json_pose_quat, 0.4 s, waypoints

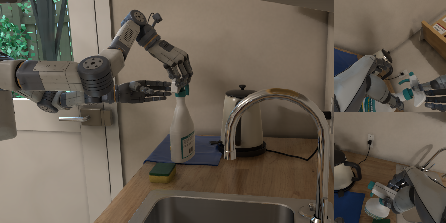R 564 -275 1221, 30 17 -94, 50 -87 0, 19, tips 14 27 124, 21 61 125, 4 61 125, -13 61 121, -28 58 109. L 539 -180 1184, 49 -87 -1, -87 -49 1, 92, tips 15 7 125, 21 -101 126, 4 -100 125, -12 -100 122, -27 -99 105. Camera -104 -1380 1443, 47 85 -24, 87 -50 -5
{"right": {"position": [0.564, -0.275, 1.221], "rotation": [0.043, -0.951, -0.254, -0.169], "gripper": 0.019, "thumb": [0.014, 0.027, 0.124], "index": [0.021, 0.061, 0.125], "middle": [0.004, 0.061, 0.125], "ring": [-0.013, 0.061, 0.121], "little": [-0.028, 0.058, 0.109]}, "left": {"position": [0.539, -0.180, 1.184], "rotation": [0.360, 0.614, -0.357, 0.605], "gripper": 0.092, "thumb": [0.015, 0.007, 0.125], "index": [0.021, -0.101, 0.126], "middle": [0.004, -0.100, 0.125], "ring": [-0.012, -0.100, 0.122], "little": [-0.027, -0.099, 0.105]}}

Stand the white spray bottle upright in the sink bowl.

{"right": {"position": [0.524, -0.342, 1.221], "rotation": [0.043, -0.951, -0.254, -0.170], "gripper": 0.004, "thumb": [0.016, 0.052, 0.115], "index": [0.020, 0.046, 0.120], "middle": [0.004, 0.054, 0.122], "ring": [-0.013, 0.059, 0.120]}, "left": {"position": [0.517, -0.142, 1.202], "rotation": [0.360, 0.612, -0.357, 0.607], "gripper": 0.093, "index": [0.021, -0.100, 0.126], "little": [-0.028, -0.101, 0.105]}}
